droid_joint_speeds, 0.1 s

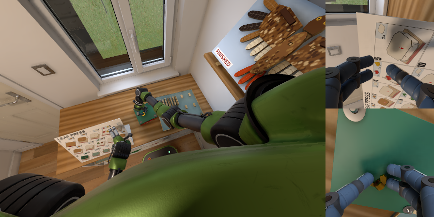R joints -22 27 49 37 -90 79, 514 16 868, -9 -8 -99, 51 -86 2, 18, tips 0 -18 145, 12 19 146, -12 16 146. L joints -30 -39 133 -26 -79 47, 365 229 1050, 87 33 -37, -39 0 -92, 18, tips 0 18 146, 12 -17 146, -12 -17 147. Torso joints 787. Base. Head -20 64. Camera 90 -19 1771, 40 -15 -90, -34 -94 0

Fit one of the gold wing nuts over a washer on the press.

[0.00, 0.00, 0.00, 0.00, 0.00, 0.00, 0.92, 0.000, 0.000, 0.000, 0.000, -0.010, 0.000, 0.000, -0.011, 0.000, 0.00, 0.00, 0.00, 0.00, 0.00, 0.00, 0.86, 0.000, 0.000, 0.000, 0.000, 0.000, 0.000, 0.000, 0.000, 0.000, 0.000, 0.000, 0.000, 0.00, 0.00, 0.00]
